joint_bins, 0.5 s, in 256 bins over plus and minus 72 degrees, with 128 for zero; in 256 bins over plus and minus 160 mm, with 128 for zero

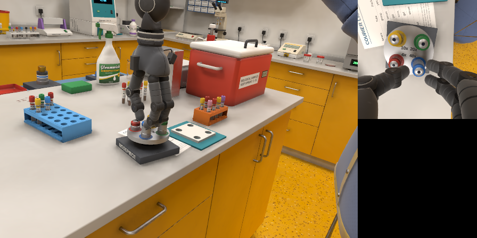R joints 128 14 -118 116 -58 26 32, 630 41 109, -1 0 -100, -92 38 1, 28, tips 0 -26 176, 15 24 178, -15 25 178. Torso joints 618. Base. Camera 298 658 380, 34 -87 -36, -91 -40 10

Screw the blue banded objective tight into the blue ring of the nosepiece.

134 124 121 128 137 130 38 47 128 128 128 128 128 128 128 128 128 128 128 128 128
